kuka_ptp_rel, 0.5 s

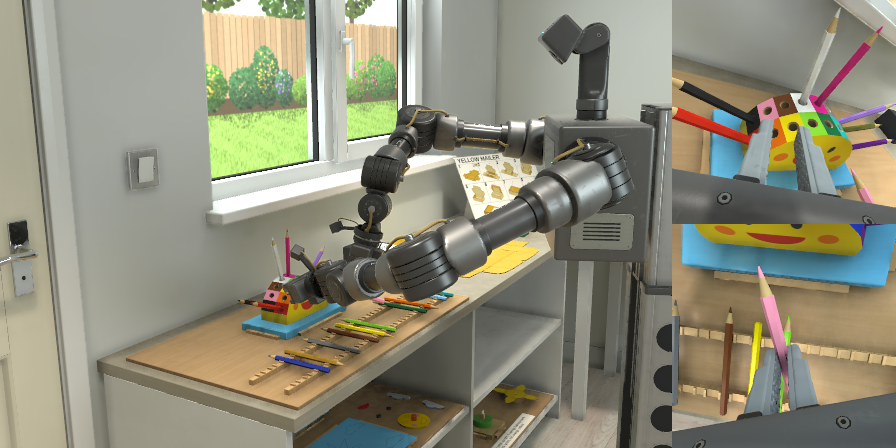R joints 99 -1 -114 86 -63 -3 1, 571 -1 102, 25 4 -97, -5 -100 -6, 9. L joints 68 34 -94 86 4 -6 -90, 702 72 132, 64 -72 -27, -66 -70 27, 22. Torso joints 671. Base. Camera 284 1664 614, 19 -96 -20, -98 -19 -2

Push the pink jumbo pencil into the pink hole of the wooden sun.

R: PTP_REL {A1 4.80, A2 -4.71, A3 -4.82, A4 -9.44, A5 7.28, A6 -2.11, A7 -18.99}
R: GRIP(0.0)
L: PTP_REL {A1 8.42, A2 7.00, A3 -3.00, A4 9.54, A5 -22.64, A6 -7.10, A7 11.26}
